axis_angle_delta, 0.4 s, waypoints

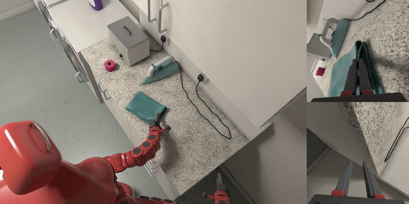R 292 -742 -5, 75 -7 -66, 66 7 74, 27. L 590 -345 38, 90 4 -44, -31 -64 -70, 5. Camera 14 -415 1290, 47 8 -88, 18 -98 0

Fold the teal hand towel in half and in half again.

right position: 0.0 0.0 0.0
left position: -0.3 -0.2 -0.3; rotation: 0.57 -0.43 -0.70 0.7; gripper: 0.0
